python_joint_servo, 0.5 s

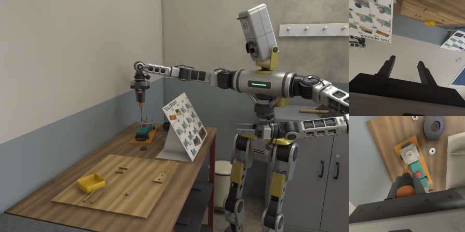R joints 83 96 -70 62 -96 102 124, 256 -699 216, -1 0 -100, -37 93 0, 29. L joints 60 63 -90 128 -85 -14 149, 409 46 216, 50 -87 0, 87 50 -1, 60. Torso joints 466. Base. Camera 1433 539 584, -74 -61 -27, -63 77 -1
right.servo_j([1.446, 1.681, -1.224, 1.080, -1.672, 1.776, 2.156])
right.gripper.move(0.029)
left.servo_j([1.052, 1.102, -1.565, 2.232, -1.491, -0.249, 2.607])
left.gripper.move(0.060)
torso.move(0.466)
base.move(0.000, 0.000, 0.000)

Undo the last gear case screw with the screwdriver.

right.servo_j([1.390, 1.690, -1.220, 1.090, -1.640, 1.735, 1.847])
right.gripper.move(0.000)
left.servo_j([1.053, 1.100, -1.565, 2.231, -1.484, -0.248, 2.601])
